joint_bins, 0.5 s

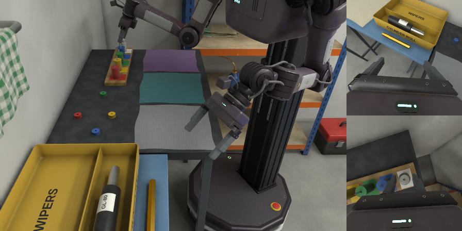R joints 12 13 47 95 64 -95 -74, 356 -621 885, 29 -21 -93, -60 -80 0, 44. L joints -24 -8 18 136 -34 -63 17, 442 261 934, 71 0 -71, 0 -100 0, 110. Torso joints 756. Base. Camera 773 734 1422, -38 -72 -58, -89 46 1

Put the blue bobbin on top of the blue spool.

117 144 99 145 142 108 142 102 129 128 129 127 127 128 128 255 128 128 128 128
